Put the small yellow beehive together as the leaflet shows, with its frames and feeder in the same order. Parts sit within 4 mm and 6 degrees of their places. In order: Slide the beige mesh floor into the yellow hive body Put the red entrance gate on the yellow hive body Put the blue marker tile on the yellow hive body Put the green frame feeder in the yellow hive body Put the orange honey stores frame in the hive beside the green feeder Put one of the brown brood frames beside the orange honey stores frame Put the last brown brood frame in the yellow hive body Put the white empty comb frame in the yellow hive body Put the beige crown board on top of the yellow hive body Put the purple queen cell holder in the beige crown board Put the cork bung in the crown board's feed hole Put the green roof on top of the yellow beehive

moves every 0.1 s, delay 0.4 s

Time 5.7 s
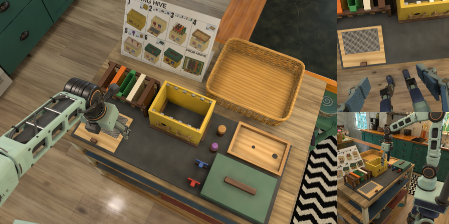C564 R450713338504600508596498471093e420607258

R474540510503503499500
R475540510503503500488
R475539509503503500500
R477535508503503499492
R481530507503503499500
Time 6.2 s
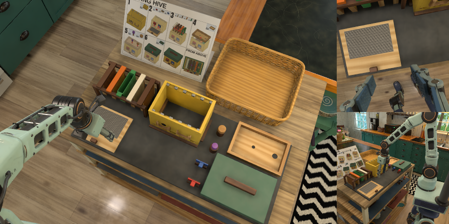C564 R436735344506599513593499464069e420609269

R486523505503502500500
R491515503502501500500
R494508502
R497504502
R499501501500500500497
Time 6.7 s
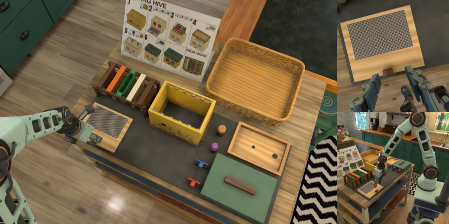C564 R424754348509598517591499459052e416615286

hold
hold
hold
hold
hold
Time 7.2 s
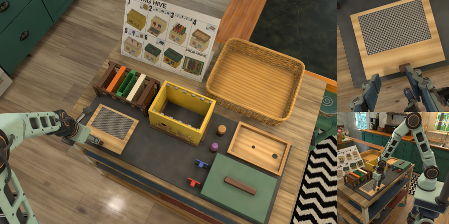C564 R420760350509598519590500457052e413618291

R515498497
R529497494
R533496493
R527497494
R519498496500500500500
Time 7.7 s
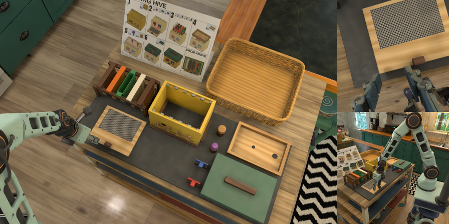C564 R420760350509598518590500457049e413618291

R512499498
R505499499
hold
hold
hold
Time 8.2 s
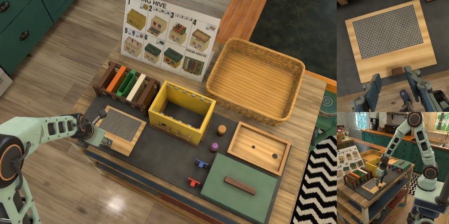C564 R434758347509598519591500458049e422616287

R500511499500500500493
R500521498
R500524499
R500519500
R500512500
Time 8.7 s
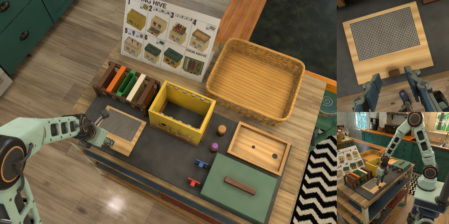C564 R436758347509598519590500457049e422616287

R500507500
R500504499
hold
hold
R500499500500500500460
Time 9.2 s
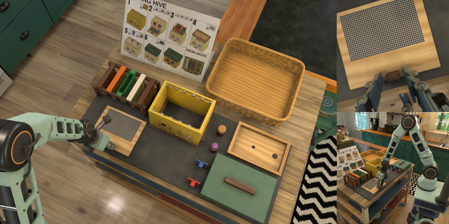C564 R436769346509598519590500457042e422621296

R500499501500500500460
R500500501500500500460
hold
hold
hold
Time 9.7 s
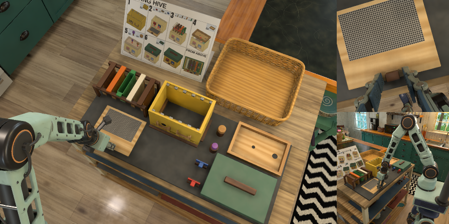C564 R436769346509598519590500457037e422622297

hold
hold
R500484500
R500466500
R500453500
R500448500
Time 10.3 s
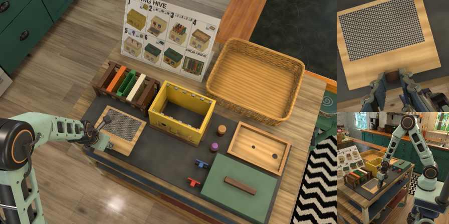C564 R436769346509598519590500457025e422622297

R501446501
R503447500
R511452495
R522460488
R535475481
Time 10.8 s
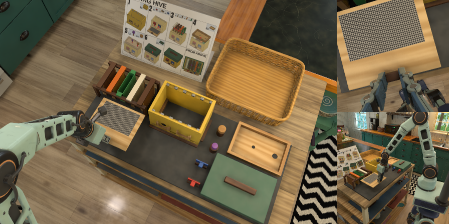C564 R436751346509598519590500457025e422613280

R543491475500501500500
R547498473
R547499473
R547500472
R546502473
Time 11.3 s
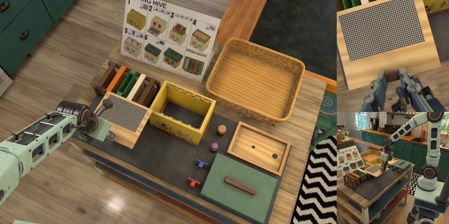C564 R447727339508598519591500458025e420607260

R544510474
R539520477
R527535484499501499500
R514546492
R506551496
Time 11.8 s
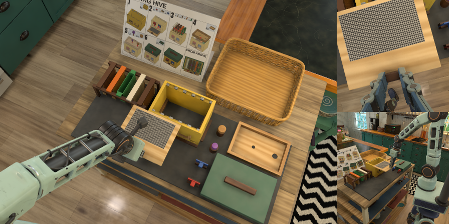C564 R473728325508598519590501457025e423607257

R502549497
R501541498
R501533499
R500522499
R500513499
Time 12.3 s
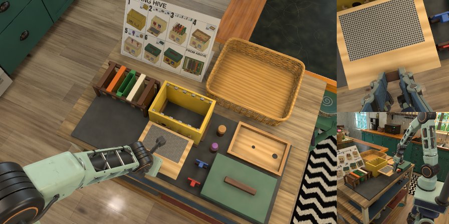C564 R484750319508598518590500456025e436612270

hold
R499501500
hold
hold
hold
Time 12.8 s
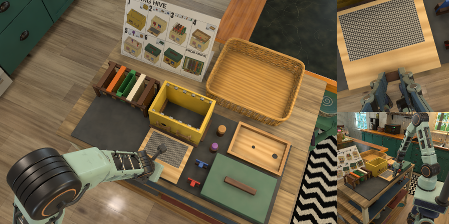C564 R484764318509598518590500456025e447618278

R501499502
R502499505
R502499506
R502499505
R502499505
R503499505
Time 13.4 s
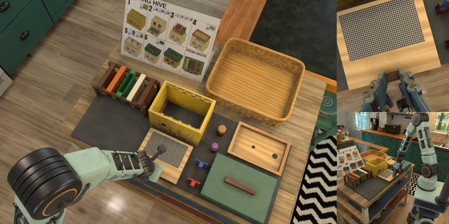C564 R484764318509598518590500456025e448618278

R503499505
R502499505
R502500505
R502500505
R501500503
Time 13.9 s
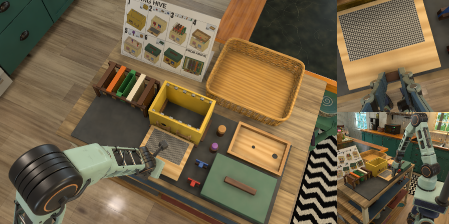C564 R485764321509598518590500456025e448619280

hold
hold
R506500512
R512500524
R515500529
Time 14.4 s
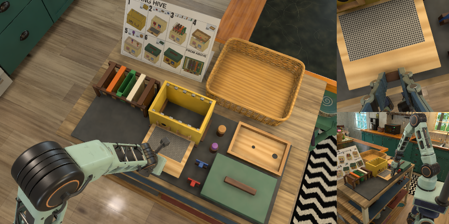C564 R487764324509598518590500456025e448620281

R515500530
R515500531
R515500530
R514500528500500499500
R512501525
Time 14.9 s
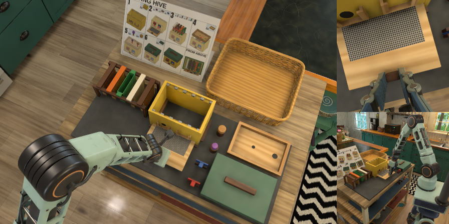C564 R491763332508598518590500456025e449623287

R510501520
R507500514
R505500510
R504500508
hold
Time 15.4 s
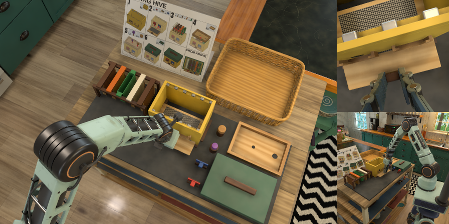C564 R498763347508598518590500457025e451629296

hold
hold
R500500500500500500514
R500500500500500500511
hold
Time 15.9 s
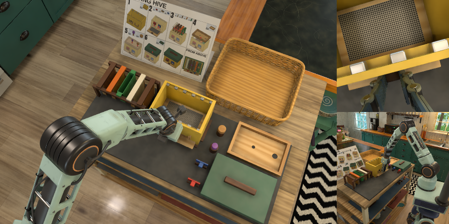C564 R501764353509598518590500457025e451632299

hold
hold
hold
R498486495
R498473489500500500504
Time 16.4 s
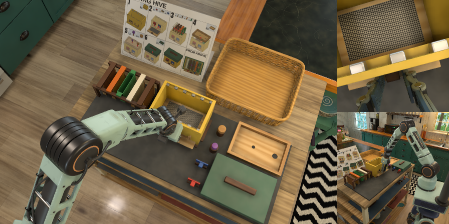C564 R501764353509598518590500457036e451632299

R504473476499500501500
R513482464497500502507
R518492457496500502500
R520497455495500502505
R521499454495500503500
R522499454495500503504
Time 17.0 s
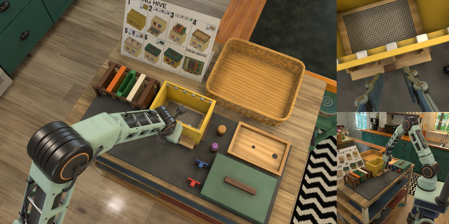C564 R501755347509598517590500457040e449626293

R521499457495500502500
R519499460496500502503
R515500466496500502500
R512500473497500501500
R508500482498500501500
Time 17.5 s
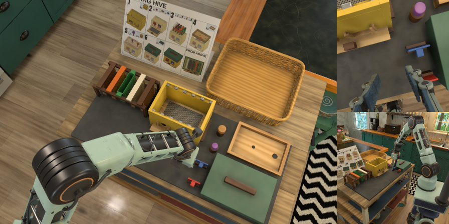C564 R512753323504599510590500457054e454624284

R505500489
R503500495499501500500
hold
hold
hold
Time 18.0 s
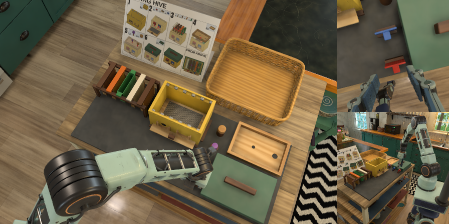C564 R520752306501600504590501457057e459624279

R500508500500499500480
R500516500500499500475
R500522499
R500524499
R499519500
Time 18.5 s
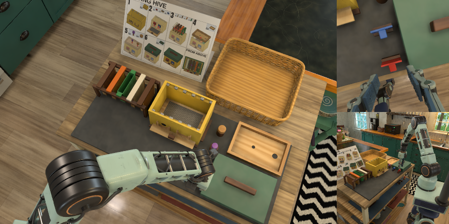C564 R521752305501600503590500456057e459624279

R499512500
R500505500
hold
hold
R500500500500500500468
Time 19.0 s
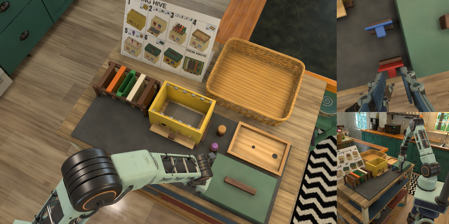C564 R521763305501600503590501457032e464629282

hold
hold
hold
hold
hold
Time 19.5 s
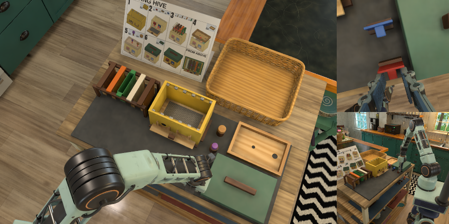C564 R521764305501600503590500457030e465630282

hold
hold
R500483501
R499467503
R491463515
R482468527
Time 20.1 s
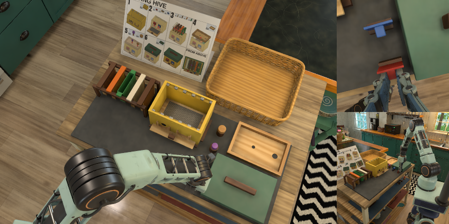C564 R521764305501600503590500457015e465630282

R477476536
R473482542500500500500
R472487543
R471489543
R470492544501500500500
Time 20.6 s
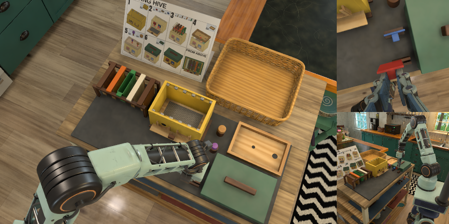C564 R515749313501600503590500457015e456623280

R472495544
R472497543
R474499540501501500500
R483501536
R493502530
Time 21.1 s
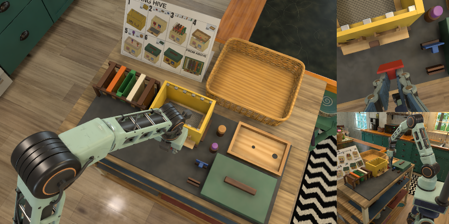C564 R499742337502600504590500457015e445621287

R500502521
R503502512
R503501505
hold
hold
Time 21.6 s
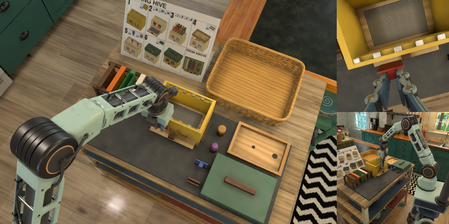C564 R490742356502600504590500456015e441625296

hold
R500500500
R500502501
R500504502
R500505503
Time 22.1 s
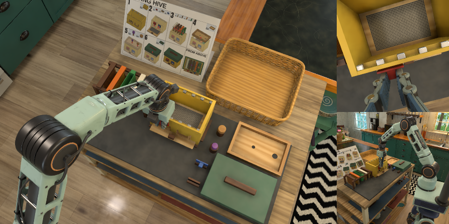C564 R491743358502600504590500456015e442627298

R500504502
R500505501
R500505501
R501505501
R501505501
R501504501500500500500
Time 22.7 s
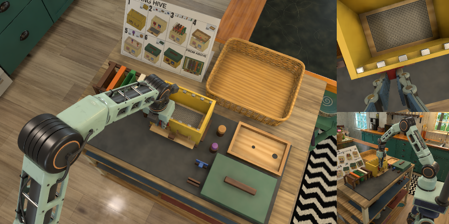C564 R491744359502600504590500456015e443628299

R500504501499500500500
R500504501499500501500
R500504501499500501500
R500504501499500500500
R500503501499500500500
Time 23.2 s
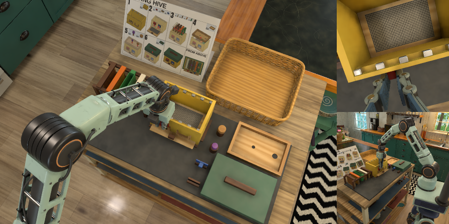C564 R491747359501600504590500456015e444629300

R500504501
R500505500499500501500
R500505500
R500505500
R500505500
